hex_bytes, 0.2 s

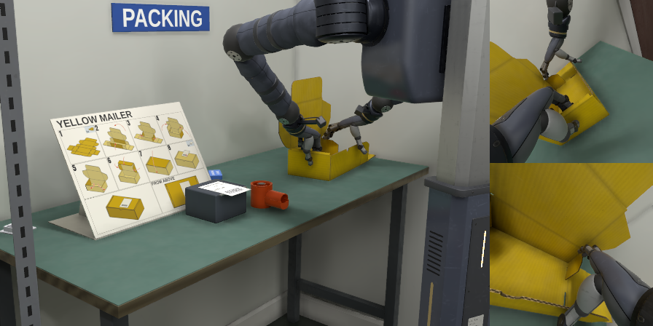R 348 423 1995, -12 99 12, -70 -16 70, 96, tips 15 -36 107, 21 130 107, 4 130 108, -13 131 104, -31 125 83. L 217 427 1821, 10 98 16, -56 19 -81, 7, tips 16 -36 123, 23 -58 124, 7 -58 124, -10 -42 60, -21 -40 55. Base. Camera 486, 0 23 97, 100 0 0

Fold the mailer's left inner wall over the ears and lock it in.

8008008008008008000007F08007F5800800800800800800800800800800800800800800800800800800FE68007F17F48018127F77F780F7F3800800800800800800800800800
